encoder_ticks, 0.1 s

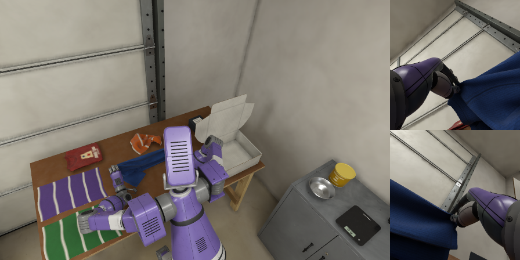R joints -66 143 30 102 -45 -105 147, 585 -218 117, 97 -1 -26, 26 0 97, 0, tips 17 46 122, 22 58 126, 4 53 125, -12 50 122. L joints 83 52 -103 102 -68 -81 131, 586 208 116, 96 0 -26, -26 0 -96, 0, tips 17 -43 123, 22 -58 126, 5 -56 125, -12 -51 122. Torso joints 403. Base. Camera -402 301 1390, 58 -41 -70, -51 -86 8
1296,3680,2393,3208,1536,849,3720,0,17,46,122,22,58,126,4,53,125,-12,50,122,2992,2637,879,3206,1279,1126,3535,0,17,-43,123,22,-58,126,5,-56,125,-12,-51,122,403,0,0,2048

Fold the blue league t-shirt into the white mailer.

1292,3691,2377,3208,1565,863,3736,0,21,77,103,19,33,114,4,45,120,-12,50,122,2984,2636,873,3208,1302,1141,3529,0,21,-76,104,19,-33,114,5,-44,119,-12,-51,122,405,0,0,2048
